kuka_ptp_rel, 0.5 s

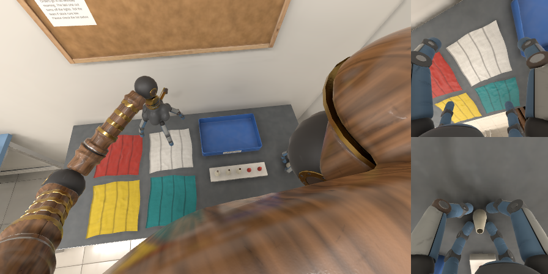R joints -23 -44 53 99 36 -73 -145, 135 -618 840, 0 0 -100, -39 92 0, 46, tips 0 -32 179, 33 0 179, 0 33 179, -32 0 179. L joints 21 42 -78 96 43 -103 154, 586 -45 1067, 0 0 -100, 0 -100 0, 195, tips 0 110 179, 110 0 179, 0 -110 179, -110 0 179. Torso joints 637. Base. Head -28 64. Camera 88 -32 1860, 39 -20 -90, -46 -89 0

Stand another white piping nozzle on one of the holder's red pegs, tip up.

R: GRIP(29.5)
R: SET_thumb({thumb_x 0.0, thumb_y 7.7, thumb_z 0.0})
R: SET_index({index_x -8.2, index_y 0.0, index_z 0.2})
R: SET_middle({middle_x 0.0, middle_y -7.4, middle_z 0.1})
R: SET_ring({ring_x 9.7, ring_y 0.0, ring_z 0.3})
